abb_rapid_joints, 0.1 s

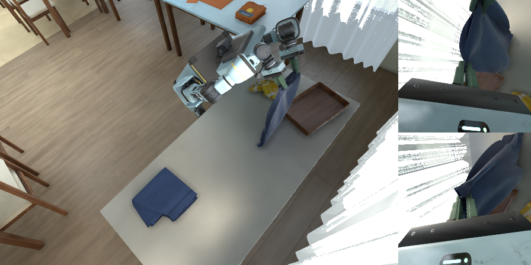R joints 165 13 -79 66 -94 97 140, 593 -60 460, 66 5 -75, -74 -6 -67, 10. L joints 158 22 -70 76 -91 88 -35, 586 66 460, 64 -34 -69, -74 -5 -67, 6. Torso joints 291. Base. Camera 943 -878 1404, -43 32 -84, 72 69 -11
T_ROB_R: MoveAbsJ [164.8,12.7,-79.3,66.4,-93.6,96.6,140.2], vmax, fine, tool0;
T_ROB_R: g_MoveTo 10.1;
T_ROB_L: MoveAbsJ [157.9,21.9,-69.8,76.0,-90.6,88.4,-34.8], vmax, fine, tool0;
T_ROB_L: g_MoveTo 5.6;
Set_torso [290.6];
Set_base [0.0,0.0,0.0];

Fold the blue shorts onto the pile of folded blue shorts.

T_ROB_R: MoveAbsJ [166.8,11.1,-79.8,64.2,-95.0,97.3,141.4], vmax, fine, tool0;
T_ROB_R: g_MoveTo 6.5;
T_ROB_L: MoveAbsJ [158.6,21.3,-68.6,73.1,-90.3,87.7,-39.6], vmax, fine, tool0;
T_ROB_L: g_MoveTo 4.4;
Set_base [0.0,0.1,0.0];
